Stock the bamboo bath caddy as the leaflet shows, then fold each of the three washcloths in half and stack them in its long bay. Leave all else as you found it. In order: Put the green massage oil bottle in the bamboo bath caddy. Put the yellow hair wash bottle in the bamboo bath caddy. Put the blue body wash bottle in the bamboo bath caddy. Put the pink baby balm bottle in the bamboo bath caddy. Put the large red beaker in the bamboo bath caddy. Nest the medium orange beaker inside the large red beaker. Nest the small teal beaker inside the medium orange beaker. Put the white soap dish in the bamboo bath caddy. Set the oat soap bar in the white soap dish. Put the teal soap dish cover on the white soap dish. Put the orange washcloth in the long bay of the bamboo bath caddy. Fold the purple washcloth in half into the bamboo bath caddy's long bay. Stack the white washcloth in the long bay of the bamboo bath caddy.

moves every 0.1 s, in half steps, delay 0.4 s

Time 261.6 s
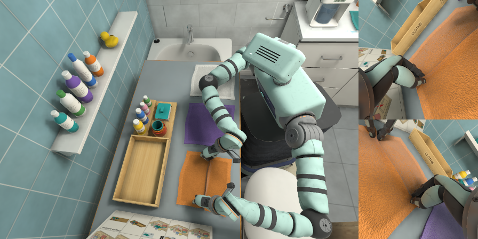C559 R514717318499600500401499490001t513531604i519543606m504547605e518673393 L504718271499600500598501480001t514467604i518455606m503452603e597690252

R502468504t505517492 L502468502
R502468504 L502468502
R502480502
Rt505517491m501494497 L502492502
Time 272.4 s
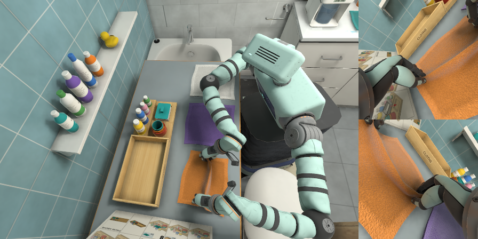C559 R513716317500600500400500497003t513533602i517548605m503549604e520671392 L504709271500600500598500480000t514467604i521456606m503452603e596685252

R500468506500498504500 L502476504500498504500
R498468506500496506500 L502472504500498504500
R498466506500496504500 L502468504500498504500
R498466506500496504500e498502502 L500468504502496504500
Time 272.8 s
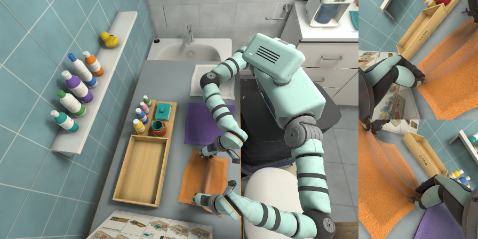C559 R513709318500600500400500497002t514533603i518548605m504549604e520668392 L504706271499600500598501480001t511467604i517456606m503452604e595683252

R498468506500496506500i499488496e498506500 L500468504502496504500
R498468506500496504500 L500468504500498506500
R498466506500496504500t501511496 L502468504500498506500
R498466506500496506500 L502468504500498504500
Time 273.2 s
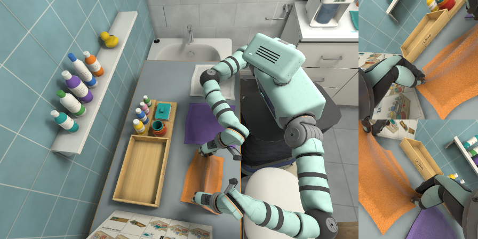C559 R512704318497600500400497494002t514533603i518548605m504548604e520664393 L503701272497600500598503482001t511467605i517456606m504452604e596681252

R498470506500496506500m500497499 L502468504500498504500
R498472506500496504500 L500470502500498504500
R500478504e502488502 L500478502500498504500
R500484504500498502500i499488495 L502484502
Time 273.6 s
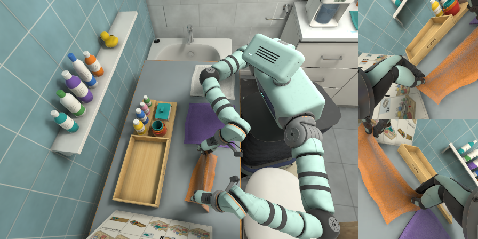C559 R511696319493600500401493491002t514532603i517547605m504548604e519662394 L503694272493600501598507484001t511467605i517456606m504452604e596678252

Rt501512495
hold
hold
hold
